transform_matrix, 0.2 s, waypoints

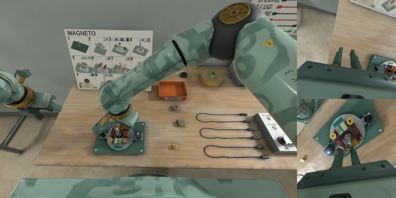R 333 94 70, 0 0 -100, 45 89 0, 23. L 384 381 121, 27 1 -96, 1 -100 0, 24. Base. Head 0 55. Camera 140 0 539, 57 0 -82, 0 -100 0
right matrix: -0.895 0.447 -0.003 0.333 0.447 0.895 0.001 0.094 0.003 -0.001 -1.000 0.070; gripper: 0.023
left matrix: 0.964 0.005 0.265 0.384 0.004 -1.000 0.006 0.381 0.265 -0.004 -0.964 0.121; gripper: 0.024
base: 0.000 0.000 0.000
head: 0.000 0.962

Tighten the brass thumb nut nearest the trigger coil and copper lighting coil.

right matrix: -0.998 0.070 -0.004 0.333 0.070 0.998 -0.001 0.093 0.003 -0.001 -1.000 0.070
left matrix: 0.964 0.005 0.265 0.384 0.004 -1.000 0.006 0.381 0.265 -0.005 -0.964 0.121
